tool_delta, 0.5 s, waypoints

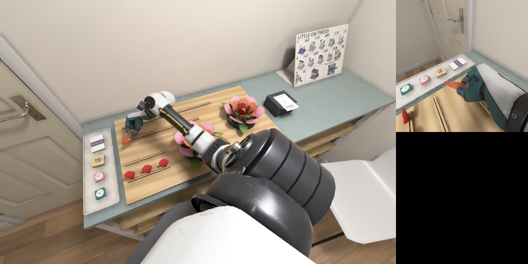R -291 597 431, -31 77 -56, -87 1 49, 0, tips 17 44 123, 16 58 124, 7 45 63, -10 42 57, -22 41 51. Base. Head -53 53. Camera 691, 0 80 60, 100 0 0

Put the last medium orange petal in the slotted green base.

R520471454500500500500t502506497i501495498m500500500r500501499l501499501 B500500500
